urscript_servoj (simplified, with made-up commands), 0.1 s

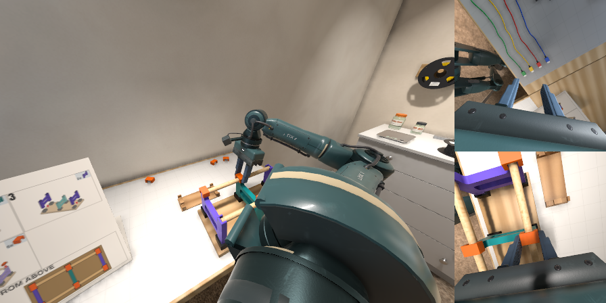R joints 110 117 -95 119 -81 98 -55, 250 -481 122, 11 19 -98, 86 -50 0, 34. L joints 134 74 -107 126 -65 103 -22, 319 301 227, 0 0 -100, 97 26 0, 45. Torso joints 314. Base. Head -60 29. Camera 74 -78 468, 44 -76 -49, -86 -50 0
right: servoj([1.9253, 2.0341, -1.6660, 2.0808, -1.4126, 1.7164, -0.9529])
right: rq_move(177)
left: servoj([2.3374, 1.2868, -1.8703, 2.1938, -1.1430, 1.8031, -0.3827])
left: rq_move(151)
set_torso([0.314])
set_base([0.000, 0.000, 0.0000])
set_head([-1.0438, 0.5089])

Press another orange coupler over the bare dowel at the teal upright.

right: servoj([1.9071, 2.0405, -1.7016, 2.0762, -1.4279, 1.6846, -0.9677])
right: rq_move(255)
left: servoj([2.3371, 1.2785, -1.8699, 2.1914, -1.1405, 1.8019, -0.3782])
set_base([0.000, 0.000, 0.0003])
set_head([-1.0422, 0.5089])
